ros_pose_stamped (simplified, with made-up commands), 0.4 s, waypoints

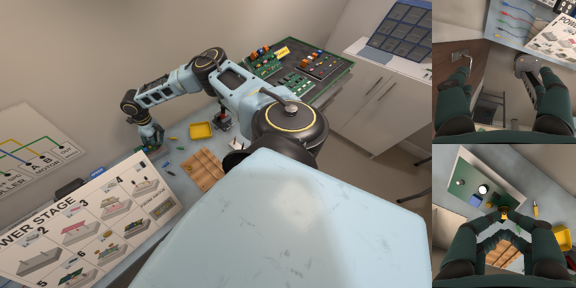R 527 -293 897, -6 -2 -100, 22 -98 0, 7, tips 18 -11 130, 19 12 130, -19 6 130, -19 -4 130. L 410 412 1269, 0 0 -100, 0 -100 0, 112, tips 19 66 131, 19 -66 131, -19 -66 131, -19 66 131. Base. Head -60 56. Camera 86 -59 1497, 28 -49 -83, -86 -50 0
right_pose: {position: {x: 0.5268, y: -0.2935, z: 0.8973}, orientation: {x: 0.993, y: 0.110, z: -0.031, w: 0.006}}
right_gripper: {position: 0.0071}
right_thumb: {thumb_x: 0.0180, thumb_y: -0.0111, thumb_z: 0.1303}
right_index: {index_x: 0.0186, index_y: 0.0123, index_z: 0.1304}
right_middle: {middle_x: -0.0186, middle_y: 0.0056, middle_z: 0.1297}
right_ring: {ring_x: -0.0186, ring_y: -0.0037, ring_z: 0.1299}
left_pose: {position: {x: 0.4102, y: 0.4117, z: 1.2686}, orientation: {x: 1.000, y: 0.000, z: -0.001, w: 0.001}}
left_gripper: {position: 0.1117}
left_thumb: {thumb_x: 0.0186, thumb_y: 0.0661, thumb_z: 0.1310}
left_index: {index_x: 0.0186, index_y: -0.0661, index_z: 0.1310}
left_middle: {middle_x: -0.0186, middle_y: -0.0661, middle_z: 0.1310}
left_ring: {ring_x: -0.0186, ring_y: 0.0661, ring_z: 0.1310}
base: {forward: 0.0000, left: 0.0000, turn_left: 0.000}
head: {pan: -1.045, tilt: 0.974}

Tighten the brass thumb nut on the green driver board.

right_pose: {position: {x: 0.5247, y: -0.2907, z: 0.8890}, orientation: {x: 0.999, y: 0.022, z: -0.042, w: 0.003}}
right_gripper: {position: 0.0000}
right_thumb: {thumb_x: 0.0185, thumb_y: 0.0177, thumb_z: 0.1127}
right_index: {index_x: 0.0186, index_y: -0.0278, index_z: 0.1005}
right_middle: {middle_x: -0.0186, middle_y: -0.0302, middle_z: 0.0998}
right_ring: {ring_x: -0.0186, ring_y: 0.0328, ring_z: 0.0983}
left_pose: {position: {x: 0.4117, y: 0.4111, z: 1.2683}, orientation: {x: 1.000, y: 0.000, z: -0.001, w: 0.000}}
base: {forward: 0.0000, left: -0.0001, turn_left: 0.000}
